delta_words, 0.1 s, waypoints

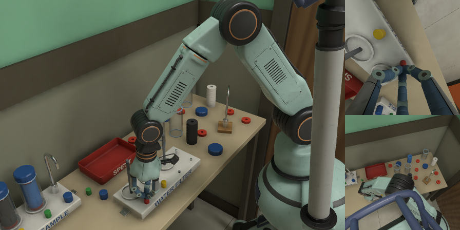R -98 733 697, -7 100 -1, -17 -2 -99, 0, tips 0 -7 147, 6 3 147, -6 3 147. Base. Camera 1619, -1 54 84, 100 2 0

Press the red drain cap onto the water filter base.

R left 1 up 36 tipaway 0 open 17t500485500i513507499m487508499 B500500500
